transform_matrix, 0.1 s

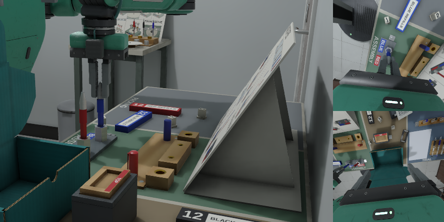R 442 -409 1140, 0 0 -100, 0 -100 0, 110. L 397 -72 937, 0 1 -100, 99 13 0, 12. Camera 737 -879 1156, -22 93 -28, 97 25 4
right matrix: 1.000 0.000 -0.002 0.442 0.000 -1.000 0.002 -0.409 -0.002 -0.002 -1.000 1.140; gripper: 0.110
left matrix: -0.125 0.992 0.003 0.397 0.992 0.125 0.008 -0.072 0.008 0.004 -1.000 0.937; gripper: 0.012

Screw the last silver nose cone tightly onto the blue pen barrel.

right matrix: 1.000 0.000 -0.001 0.442 0.000 -1.000 0.001 -0.409 -0.001 -0.001 -1.000 1.140
left matrix: -0.078 0.997 -0.001 0.397 0.997 0.078 0.008 -0.072 0.008 -0.001 -1.000 0.935; gripper: 0.000
